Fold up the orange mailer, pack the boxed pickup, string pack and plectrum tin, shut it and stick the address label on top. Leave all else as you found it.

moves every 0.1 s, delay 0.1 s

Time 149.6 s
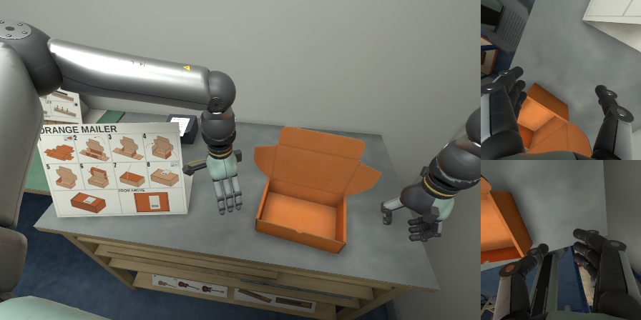C547 R605634322498600498592500460040t500470645i523528646m500528646r477528646e639545263 L491636349499600497465503594115t500567645i523434647m500434647r477434647e426535330

B496549447
B496556439
B497561432
B497565428
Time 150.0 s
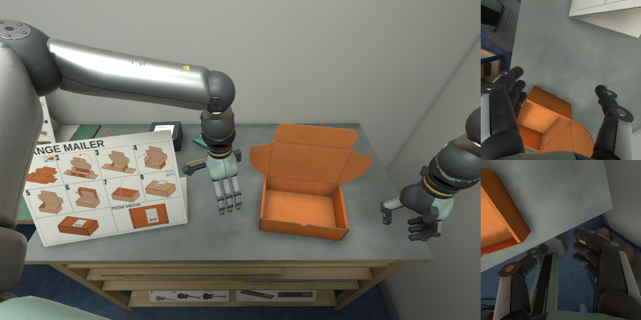C547 R606634322499600498592500461040t500470645i523528646m500528646r477528646e642545265 L492636349499600497465503594115t500567645i523434647m500434647r477434647e428535329

B497565429
B496564430
B496563430
B496557436
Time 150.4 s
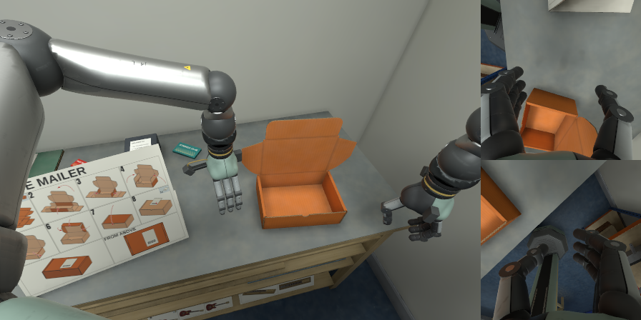C547 R606634322499600498592500460040t500470645i523528646m500528646r477528646e642545265 L493636349499600497465503594115t500567645i523434647m500434647r477434647e429535329

B497552442
B497544451
B497535461
B498526471
